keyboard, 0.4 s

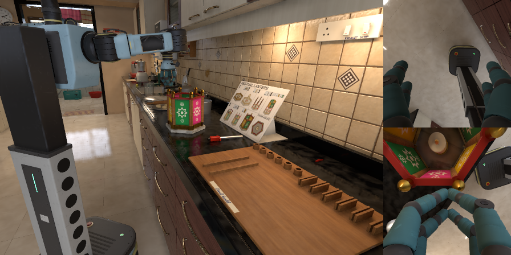R -136 154 1255, 1 100 1, -63 1 -78, 0, tips 19 -4 131, 19 7 131, -19 7 131, -19 -4 131. L -678 55 1298, 0 100 0, 95 0 -32, 112, tips 19 66 131, 19 -66 131, -19 -66 131, -19 66 131. Base. Camera 415, 0 32 95, 100 -1 0

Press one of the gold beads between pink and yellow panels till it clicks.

R> a2 s2 thumb 0 -8 4 index 0 11 6 middle 0 11 6 ring 0 -11 6
